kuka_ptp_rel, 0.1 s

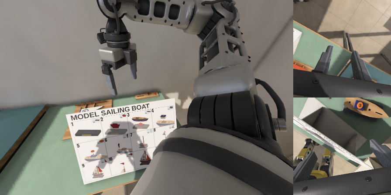R joints 145 63 -121 119 -61 96 -140, 339 -269 1171, 0 0 -100, 18 -98 0, 110. L joints 118 66 -90 118 -67 107 34, 341 270 1172, 0 0 -100, 37 93 0, 38. Torso joints 468. Base. Head -54 39. Camera 91 -69 1352, 46 -62 -63, -80 -59 0

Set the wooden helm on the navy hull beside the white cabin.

R: PTP_REL {A1 -0.37, A2 0.68, A3 -0.33, A4 -0.29, A5 -0.83, A6 0.08, A7 -0.36}
R: GRIP(70.0)
L: PTP_REL {A1 0.01, A2 -0.05, A3 0.00, A4 -0.01, A5 0.01, A6 0.00, A7 0.04}
